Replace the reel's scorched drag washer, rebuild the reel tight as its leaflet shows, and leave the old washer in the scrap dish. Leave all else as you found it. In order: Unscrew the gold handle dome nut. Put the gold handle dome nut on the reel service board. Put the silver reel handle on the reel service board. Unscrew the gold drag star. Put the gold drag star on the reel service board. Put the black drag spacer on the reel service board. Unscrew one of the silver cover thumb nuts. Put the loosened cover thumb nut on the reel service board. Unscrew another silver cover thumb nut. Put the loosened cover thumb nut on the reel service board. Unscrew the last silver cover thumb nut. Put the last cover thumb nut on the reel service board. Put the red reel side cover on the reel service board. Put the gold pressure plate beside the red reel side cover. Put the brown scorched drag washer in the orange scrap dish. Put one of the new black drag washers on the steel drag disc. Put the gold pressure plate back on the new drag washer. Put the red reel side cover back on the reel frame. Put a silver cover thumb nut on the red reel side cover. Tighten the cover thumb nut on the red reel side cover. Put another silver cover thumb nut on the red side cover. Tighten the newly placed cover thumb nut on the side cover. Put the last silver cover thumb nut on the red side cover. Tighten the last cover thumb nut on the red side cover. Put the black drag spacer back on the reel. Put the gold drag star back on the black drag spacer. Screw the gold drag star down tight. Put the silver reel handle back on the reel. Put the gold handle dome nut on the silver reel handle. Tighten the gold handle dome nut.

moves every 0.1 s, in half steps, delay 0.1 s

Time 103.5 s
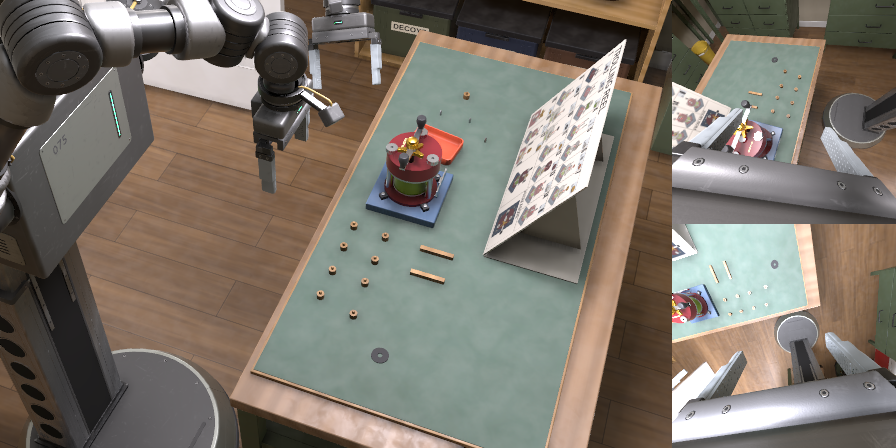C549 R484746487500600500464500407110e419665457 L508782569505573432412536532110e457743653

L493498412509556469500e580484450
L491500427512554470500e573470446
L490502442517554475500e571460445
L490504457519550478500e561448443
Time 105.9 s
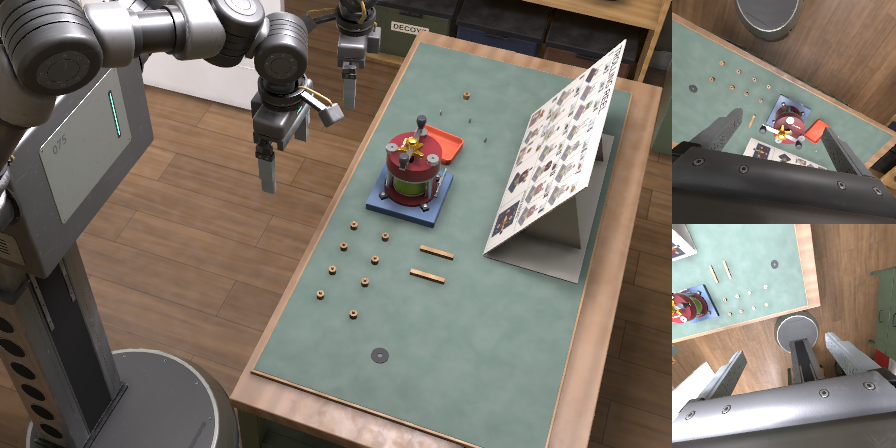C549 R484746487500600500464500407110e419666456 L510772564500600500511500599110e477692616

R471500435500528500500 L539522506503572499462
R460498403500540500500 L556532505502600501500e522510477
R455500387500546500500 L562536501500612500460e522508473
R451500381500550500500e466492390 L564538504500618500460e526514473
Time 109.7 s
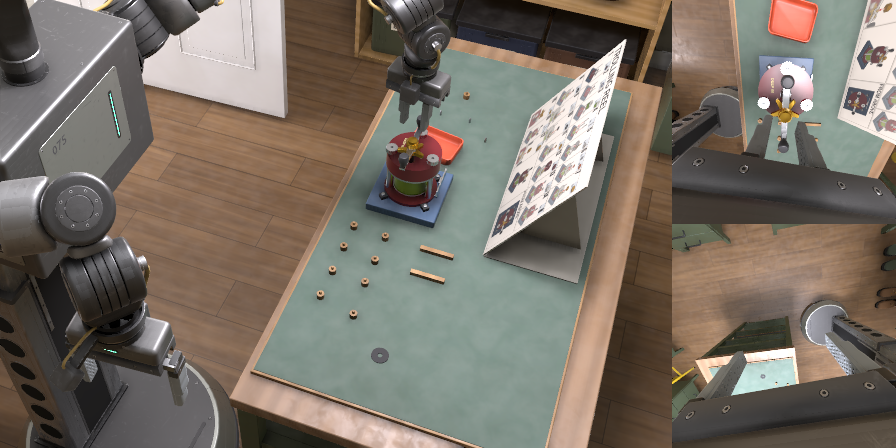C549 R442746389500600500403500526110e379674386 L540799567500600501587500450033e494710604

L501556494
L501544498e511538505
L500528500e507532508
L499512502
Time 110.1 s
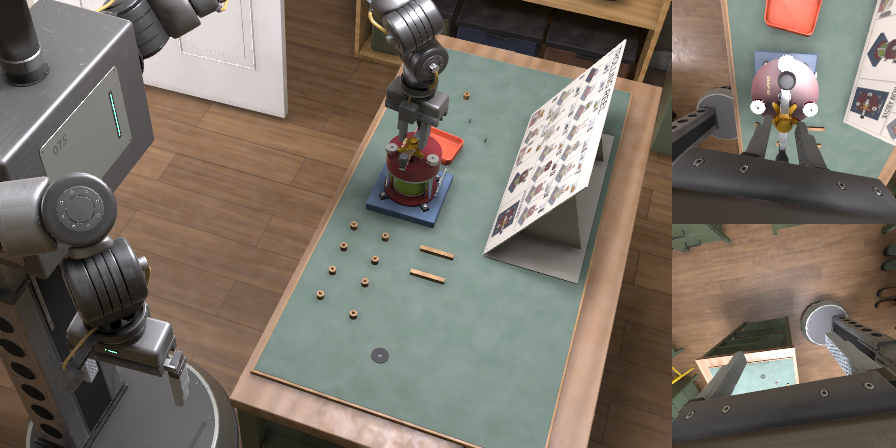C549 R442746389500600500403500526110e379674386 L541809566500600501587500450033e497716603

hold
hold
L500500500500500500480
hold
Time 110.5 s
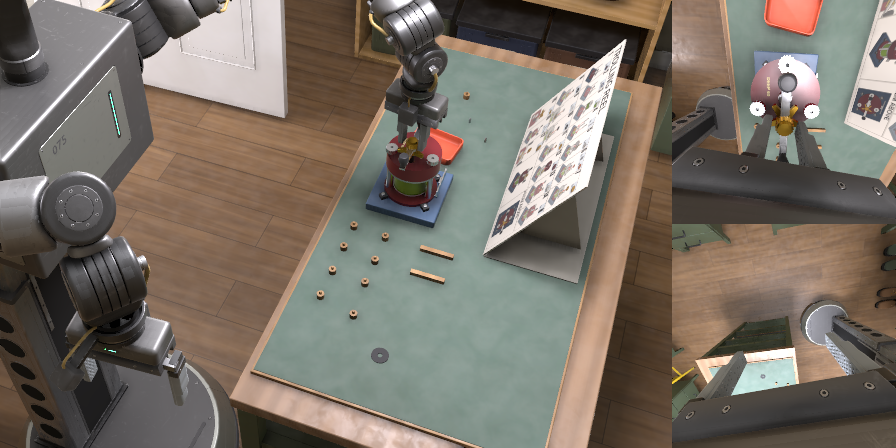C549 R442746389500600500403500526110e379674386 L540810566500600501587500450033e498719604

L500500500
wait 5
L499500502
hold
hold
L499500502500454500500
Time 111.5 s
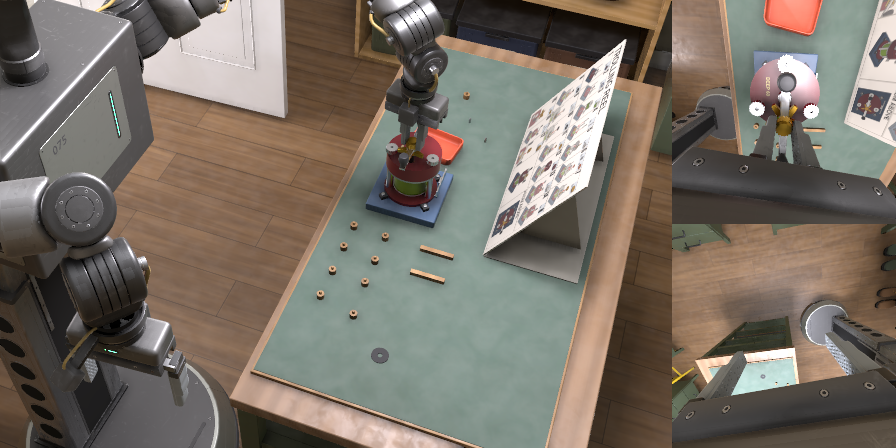C549 R442746389500600500403500526110e379674386 L541810566500600501587500450022e498719604

L499500502498408499500
L499500502498380499500
L499500502500378500500
L499500502500378500500
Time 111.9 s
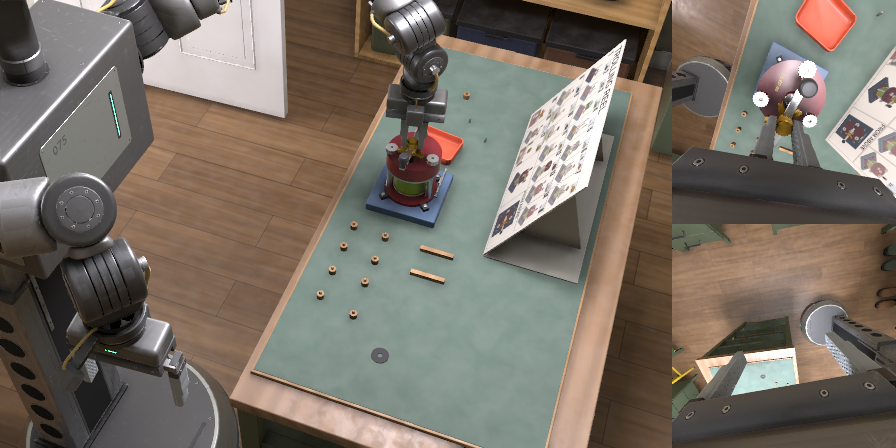C549 R442746389500600500403500526110e379674386 L541810566500600500600500508022e498722605

L499500502500378500500e500510504
L499500502500378500500e500498500
L499500502500378500500
L499500502500378500500e499500502
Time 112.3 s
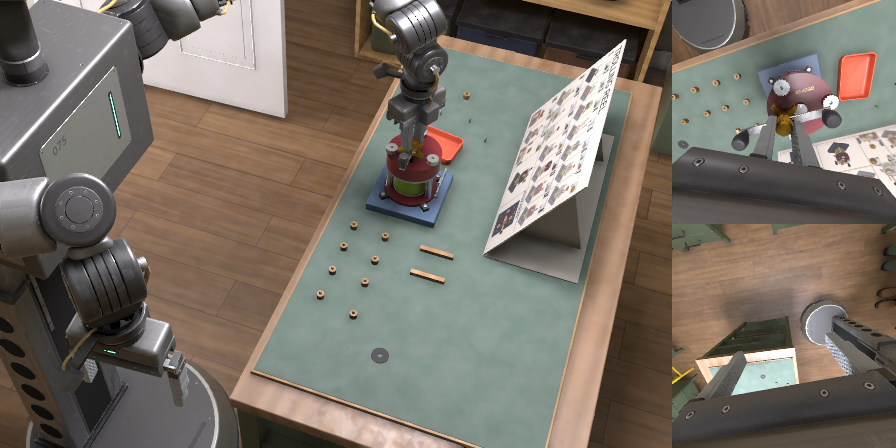C549 R442746389500600500403500526110e379674386 L540810566500600500569500573022e498723606

L499500502500376500500e498496499
L499500502500378500500
L499500502500378500500e500498500
L498500504500376500500e500496500
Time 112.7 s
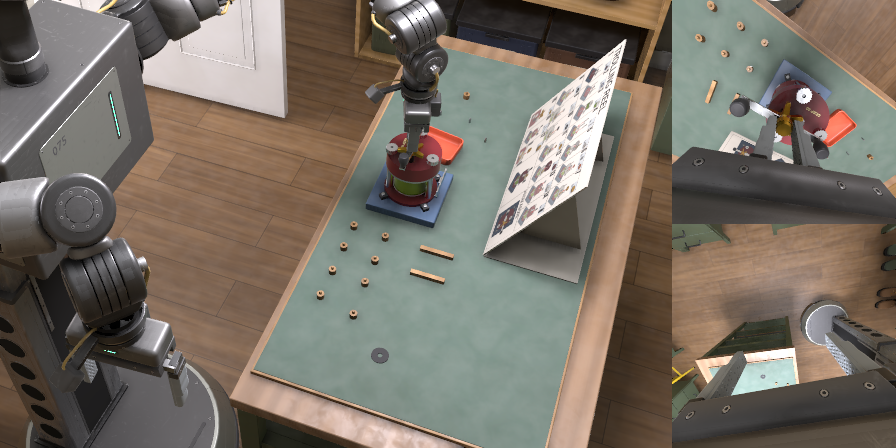C549 R442746389500600500403500526110e379674386 L540810566500600500492500600022e498724606

L498500504500378500500
L498500504500378500500e500500500
L498500504500378500500e498494499
L498500504500378500500
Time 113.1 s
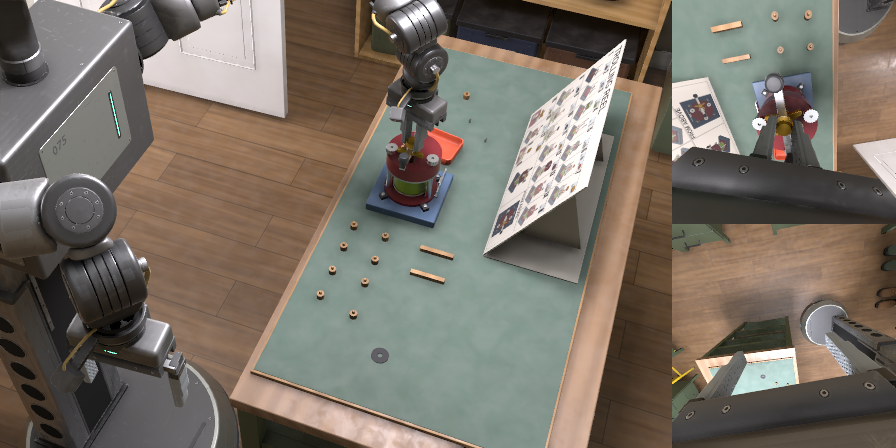C549 R442746389500600500403500526110e379674386 L540810566500600500420500560022e498724606

L498500504500378500500e501500498
L498500504500378500500
L498500504500378500500e501498498
L498500504500378500500e499492497
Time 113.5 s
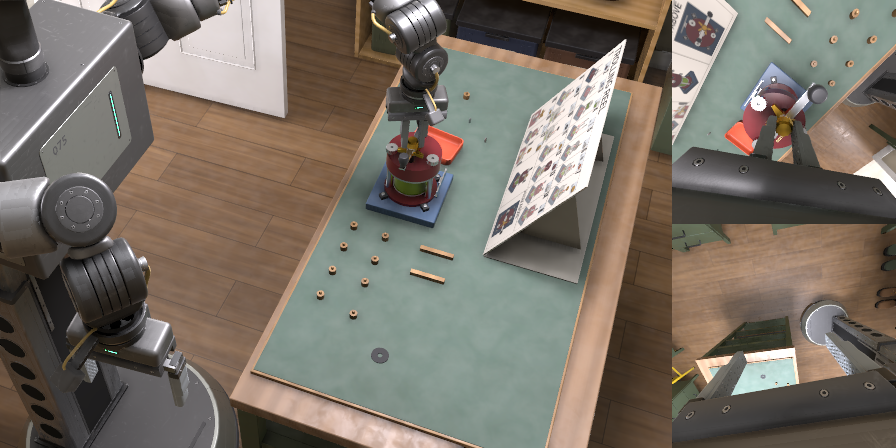C549 R442746389500600500404500526110e379674386 L541810566500600500402500481022e498724606

L498500504500378500500
L498500504500378500500e501500498
L498500504500378500500e501498498
L498500504500376500500
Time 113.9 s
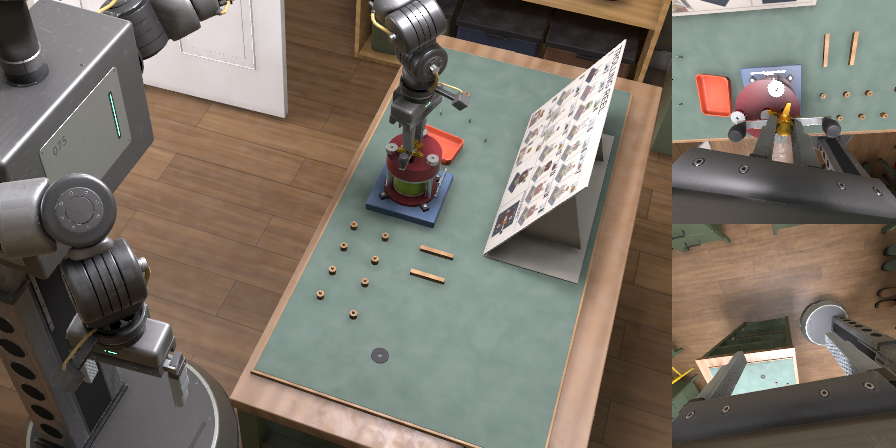C549 R442746389500600500403500526110e379674386 L541810566501600500449500414022e498723606

L498500504500384500511
L498500504499424502500
L498500504499468502500
L498500499500494500500
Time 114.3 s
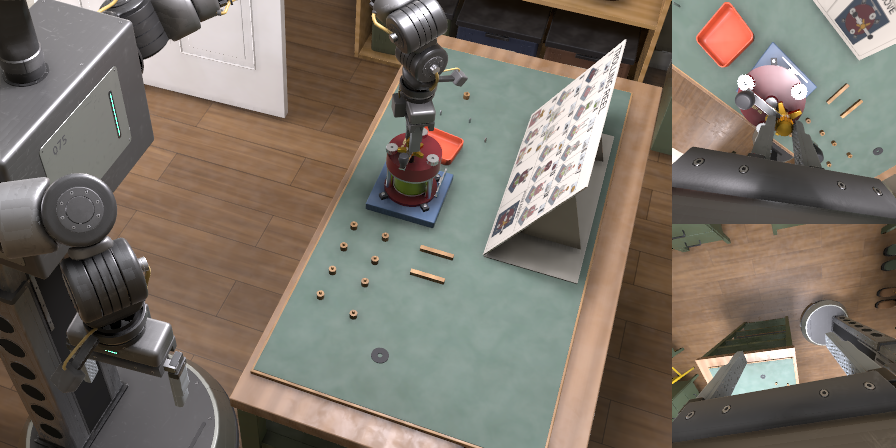C549 R442746389500600500403500526110e379674386 L541810566500600501520500402032e498725606

hold
hold
hold
hold
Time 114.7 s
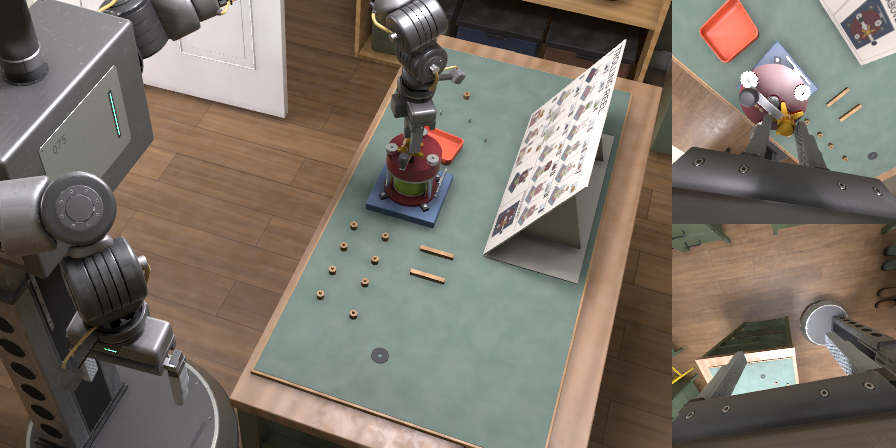C549 R442746389500600500403500526110e379674386 L540810566500600501523501403033e498725606

hold
L500498500500548500500e499490497
L500498500500598500500
L500498500500626500500e496476494
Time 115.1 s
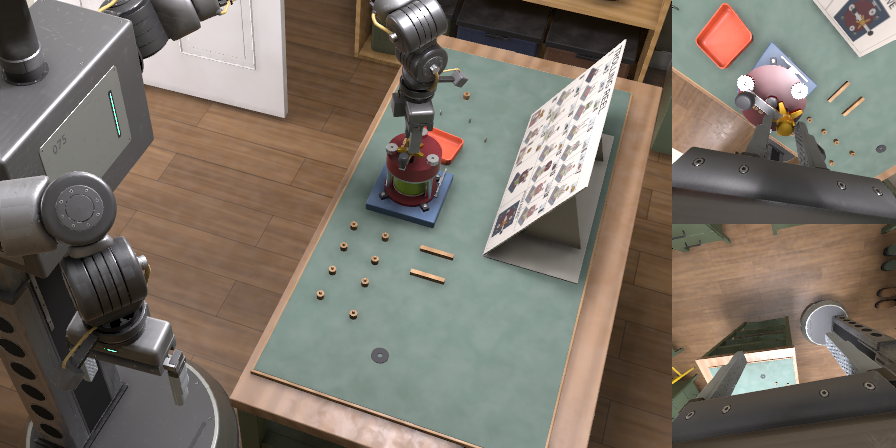C549 R442745389500600500403500526110e379674386 L540810566500600500503500400033e498725606

L500500500500626500500
L500500500500626500500
L499500502500626500500
L500500500500628500500e498480490
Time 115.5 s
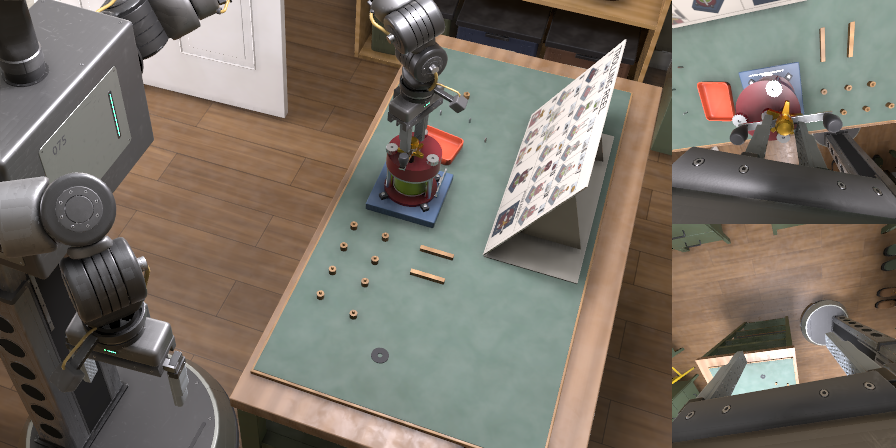C549 R442746389500600500403500526110e379674386 L540810566500600500425500434033e498721605

L500500500502628501500e499488493
L500500500502626501500
L500500500500626500500e502504501
L500498500500628500500
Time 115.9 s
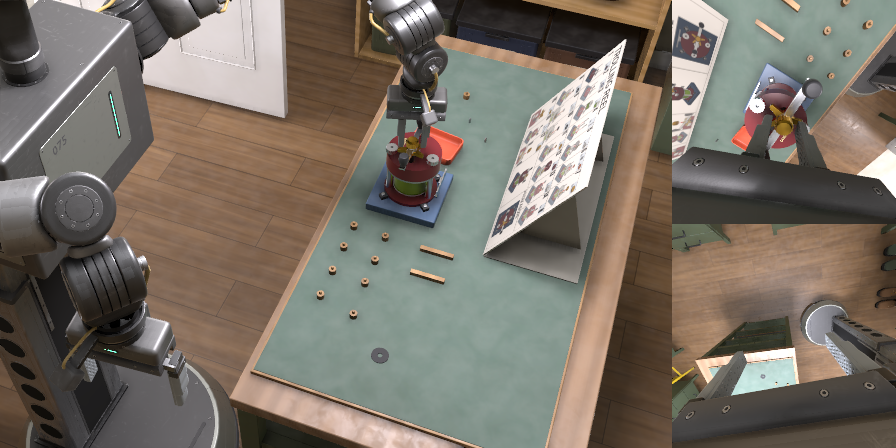C549 R442746389500600500403500526110e379674386 L540810566500600500401500515033e497719604

L500500500500628500500e499500502
L500500500500628500500e500502500
L500500500500628500500
L500498500500628500500e499500502
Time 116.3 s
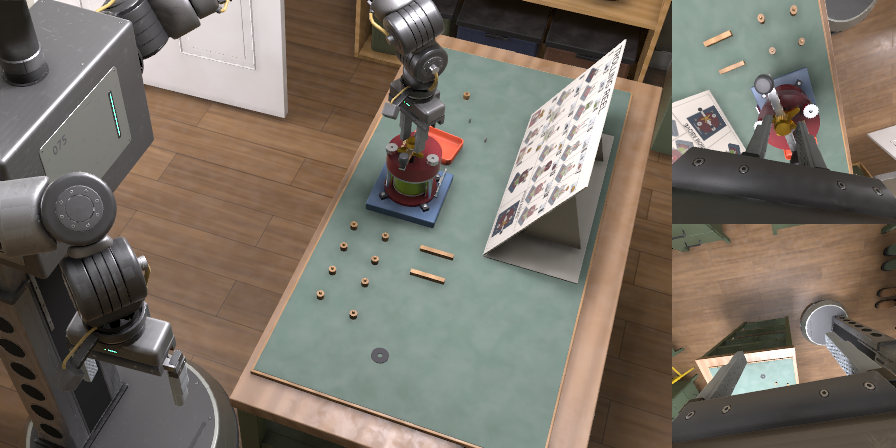C549 R442746389500600500403500526110e379674386 L541810566500600500448500586033e497719604

L498498499500626500500
L498500499500628500500e500500500
L500500500500626500500e500500500
L500500500500626500500
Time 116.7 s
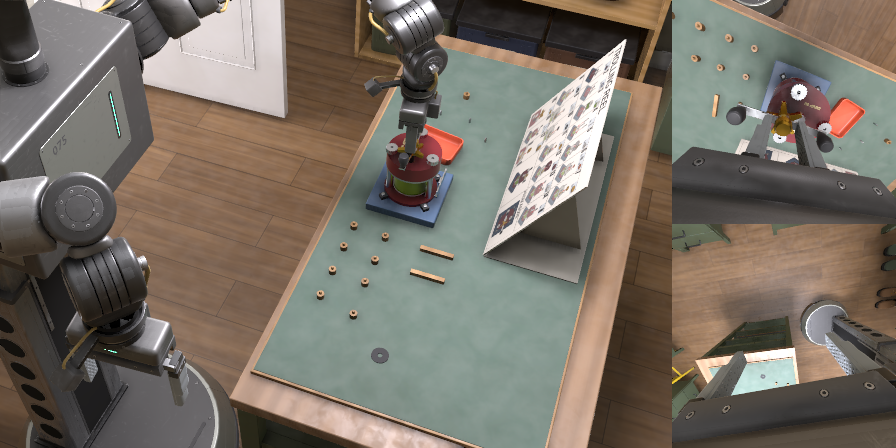C549 R442746389500600500403500526110e379674386 L540810566500600500543500590033e497718604

L500500500500628500500e501504503
L500500500500628500500
L499502502500628500500e501506503
L500500500500626500500
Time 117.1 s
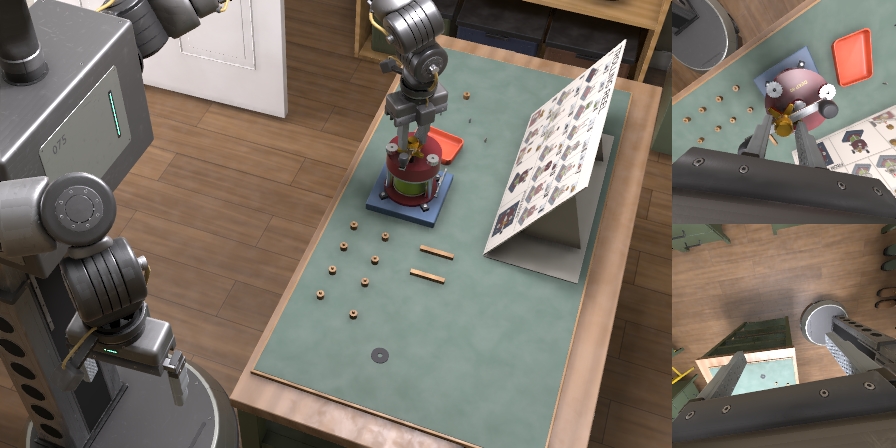C549 R442746389500600500403500526110e379674386 L541810566500600500594500535033e497719604

L500500500500628500500e500500500
L500498500500628500500e500500500
L500500500500618500480
L500500500500578500500
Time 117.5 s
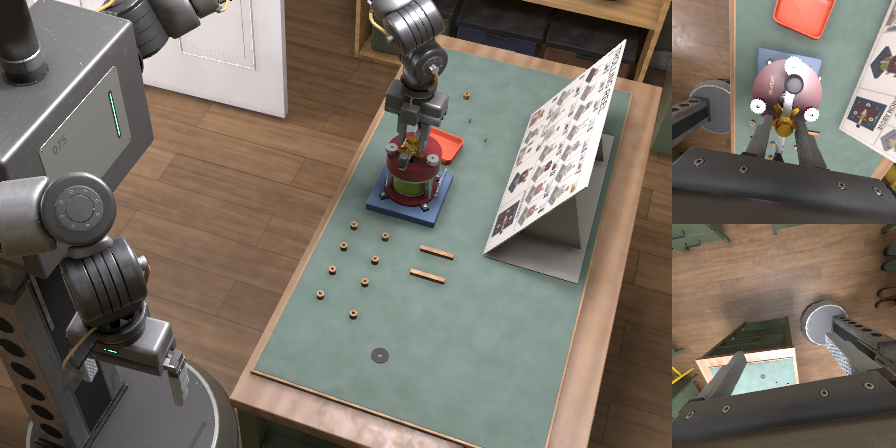C549 R442746389500600500403500526110e379674386 L541810566500600500587500451033e497719604

hold
hold
L500500500500500500500
hold
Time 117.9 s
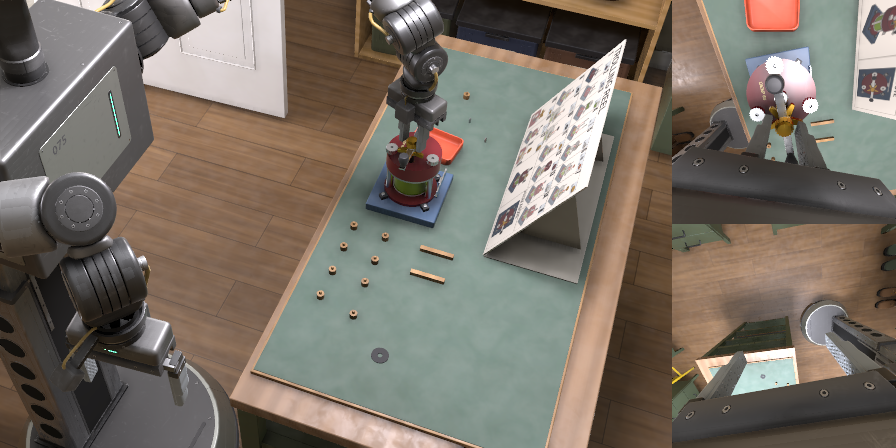C549 R442746389500600500403500526110e379674386 L541810566500600500573500432033e497718604

hold
hold
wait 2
L499500502500452500500
L499500502500402500500
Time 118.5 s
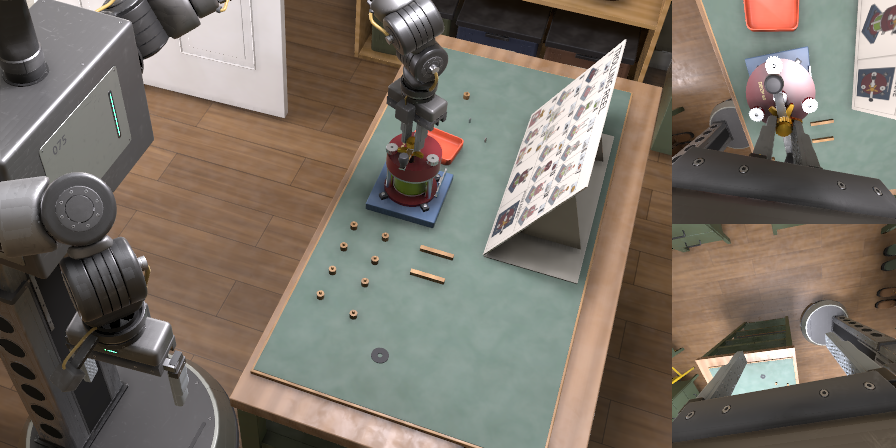C549 R442746389500600500403500526110e379674386 L541810566500600500574500433022e497718604

L499498502500374500500
L499498502500374500500
L500498500500374500500
L500498500500372500500
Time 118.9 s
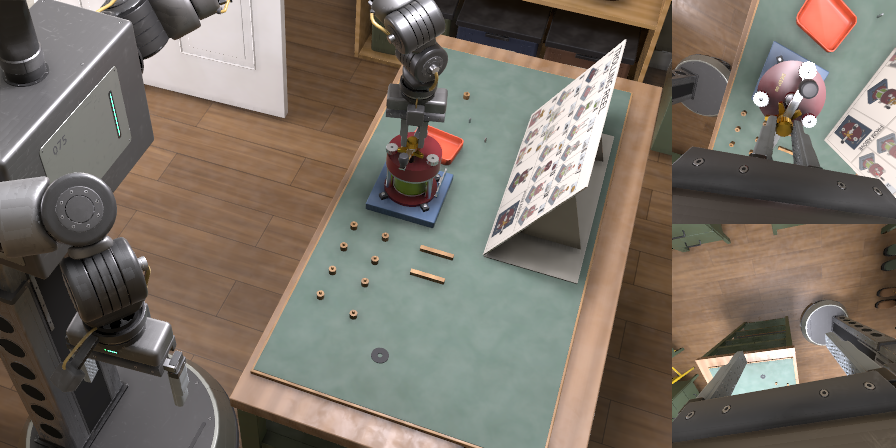C549 R442746389500600500403500526110e379674386 L541810566500600500600500510022e498723606

L500500500500374500500e500500500
L500500500500374500500
L500500500500372500500e500500500
L502500501500372500500e498494499
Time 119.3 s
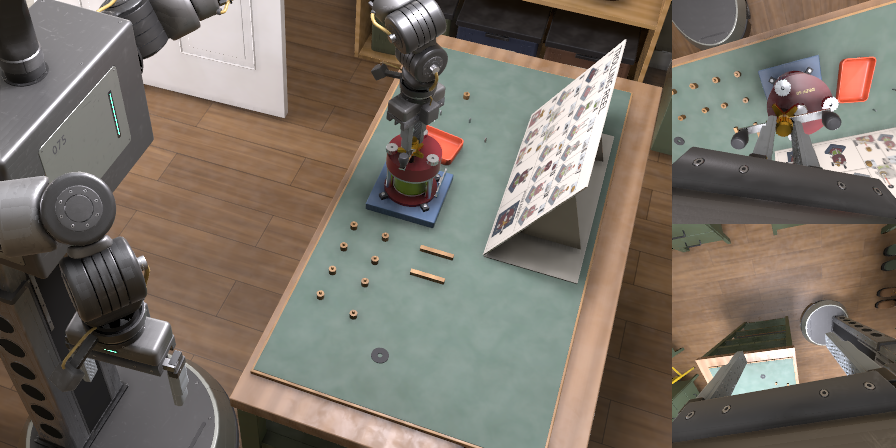C549 R442745389500600500403500526110e379674386 L540810566500600500565500576022e498723606

L502500501500374500500
L501500503500372500500e499502502
L501498503498372499500e499498502
L501498503500372500500
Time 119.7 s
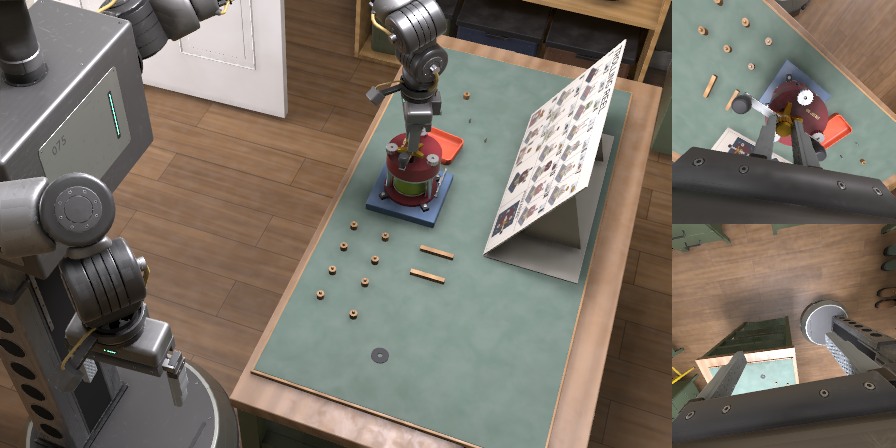C549 R442746389500600500403500526110e379674386 L540810566500600500483500599022e498724606

L501498503500372500500e500498500
L501498503500372500500e500498500
L501498503500374500500
L501498503500374500500e498494499
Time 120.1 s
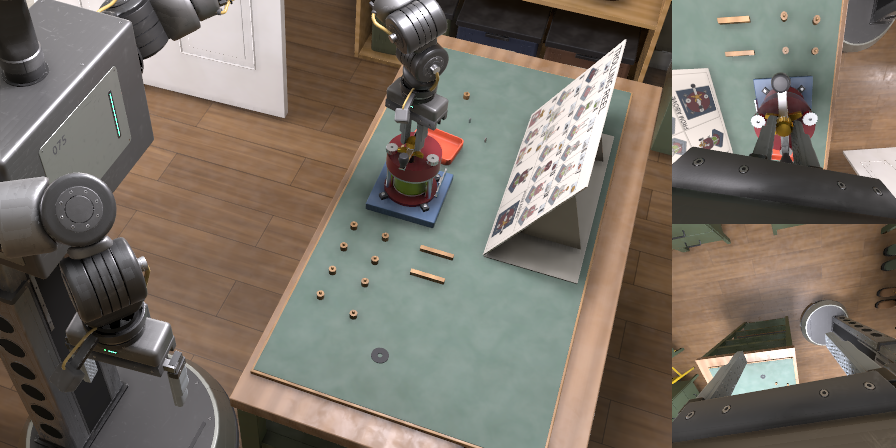C549 R442746389500600500404500526110e379674386 L540810565500600500413500550022e498723606

L500498504500374500500
L500498504500372500500e499492497
L500498504500372500500e500498500
L498498504500372500500
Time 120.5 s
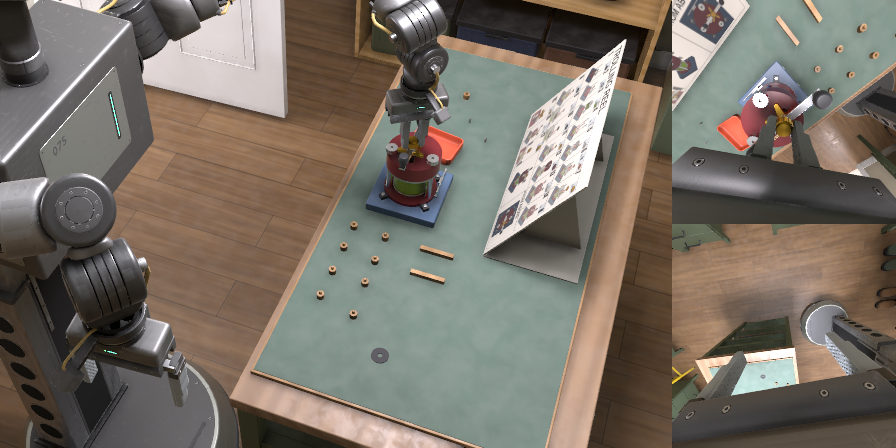C549 R442746389500600500404500526110e379674386 L541810565500600500410500456022e498723606

L498498504500372500500e501498498
L498500504500374500500
L498500504500374500500e501502498
L498500504500380500510
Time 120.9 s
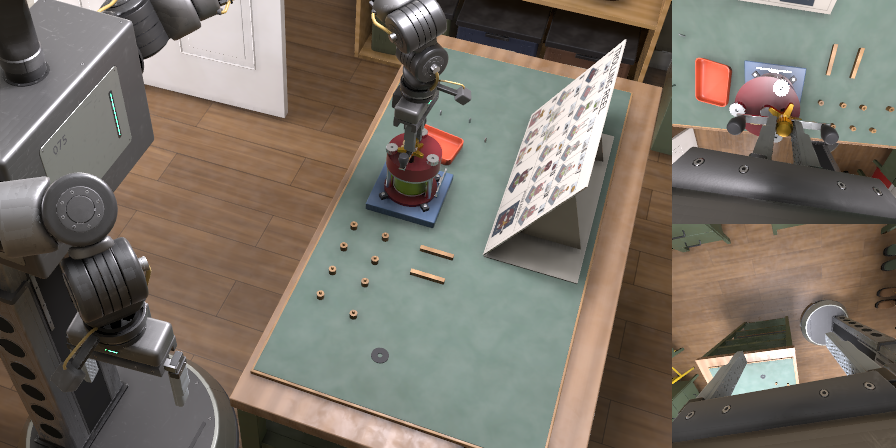C549 R442746389500600500403500526110e379674386 L541810566501600500466500406022e498723606

L498500504500422500500
L499500502500466500500
hold
L499498497
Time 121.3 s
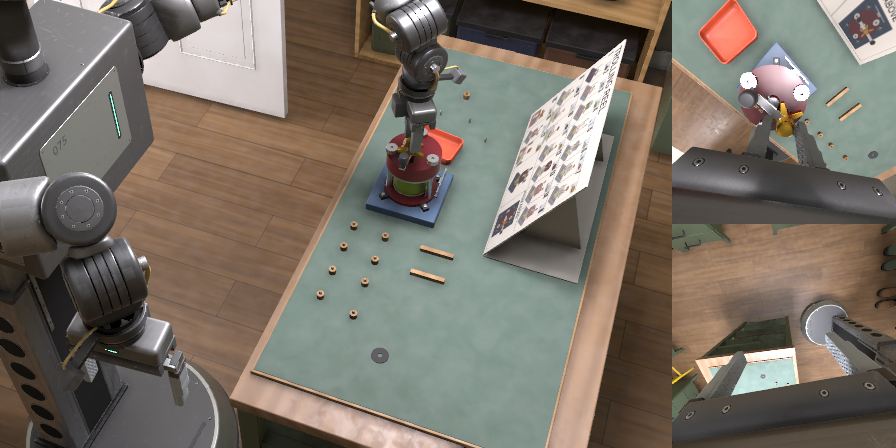C549 R442746389500600500403500526110e379674386 L541810566500600500522500403032e498725607

hold
hold
hold
hold
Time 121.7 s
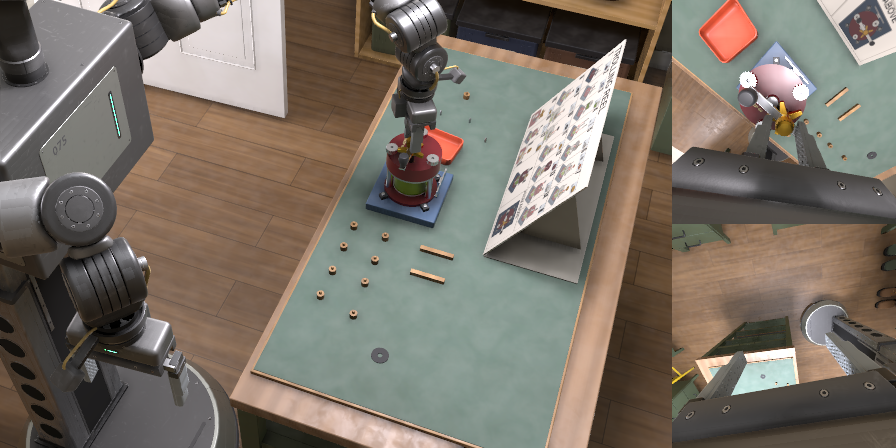C549 R442746389500600500403500526110e379674386 L541810566501600500522500403032e498725606

L499500502499548502500
L500500500499598502500e498482495
L500500500500626500500
L498500499500626500500
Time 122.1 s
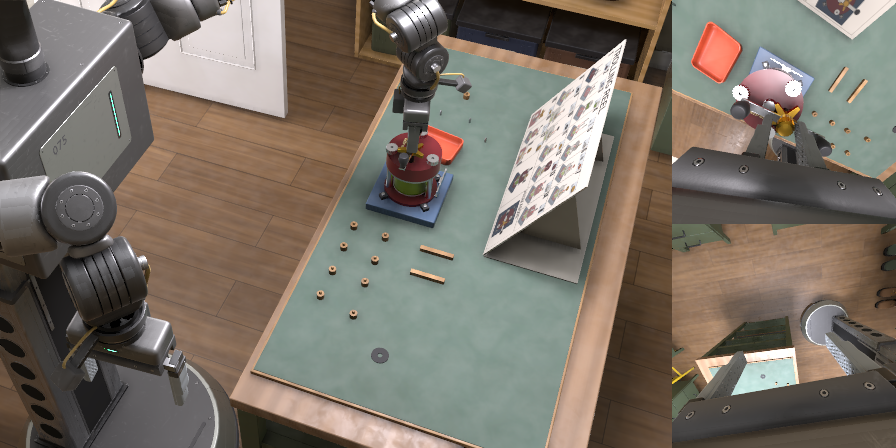C549 R442745389500600500403500526110e379674386 L541810566500600500481500402032e498724606

L498500499500628500500
L500498500500626500500e497478492
L499500502500628500500
L500498500500626500500
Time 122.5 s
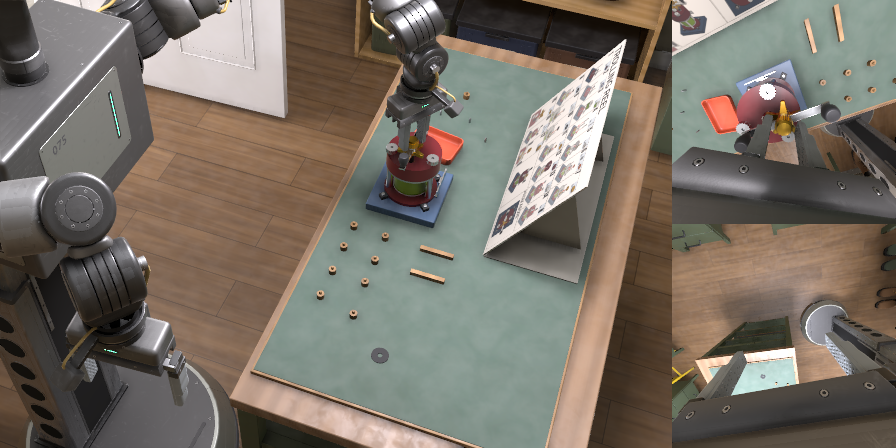C549 R442746389500600500403500526110e379674386 L541810566500600500408500462032e497719604

L500500500500628500500e501498498
L500500500501628498500
L500500500500626500500e501506503
L500500500500626500500
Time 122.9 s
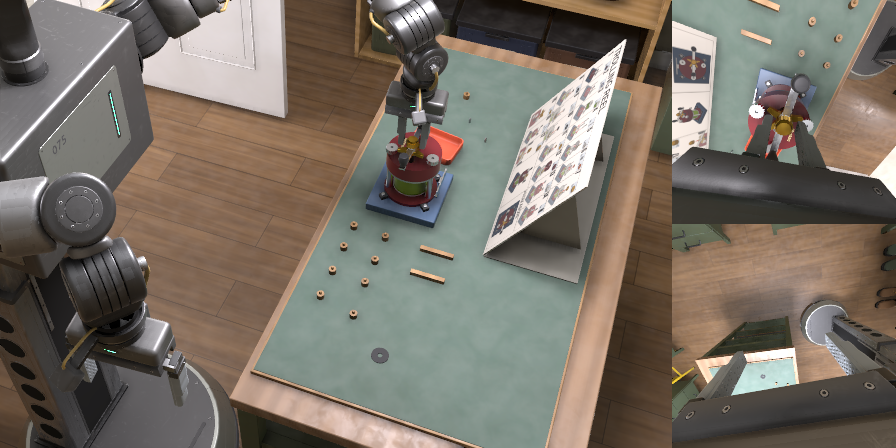C549 R442746389500600500403500526110e379674386 L540810566500600500411500546032e497719604

L500500500500628500500e499502502
L500500500500628500500
L500498500500628500500e500500500
L500498500500628500500
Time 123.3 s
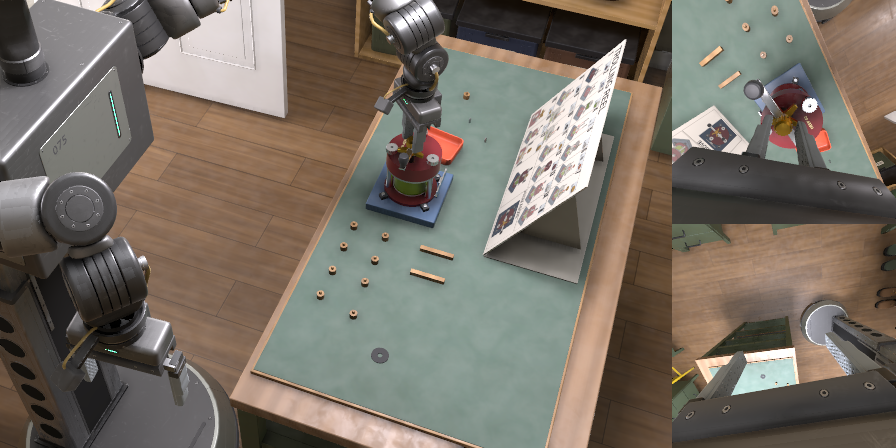C549 R442746389500600500403500526110e379674386 L541810566500600500468500595032e497719604

L500500500500628500500e499500502
L500500500500628500500e501506503
L500500500500626500500
L499500502500626500500e499500502
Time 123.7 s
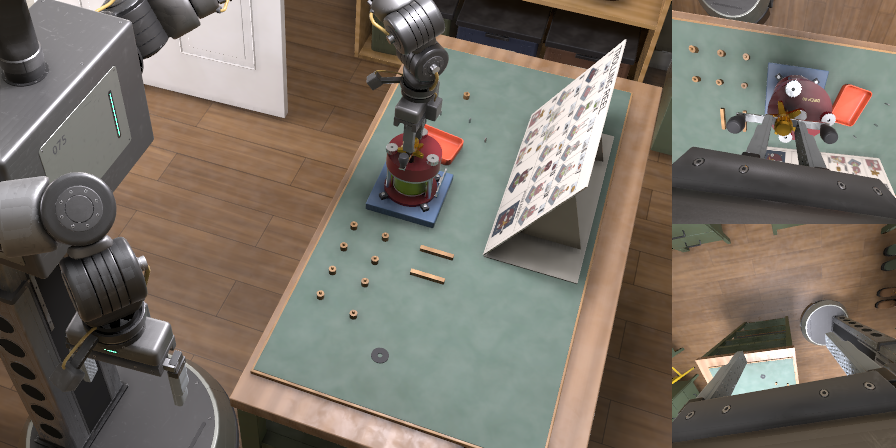C549 R442746389500600500403500526110e379674386 L541810566500600500553500585032e498719604

L500500500500628500500
L498500499500628500500e500500500
L498498499500626500500
L500500500500628500500e500498500
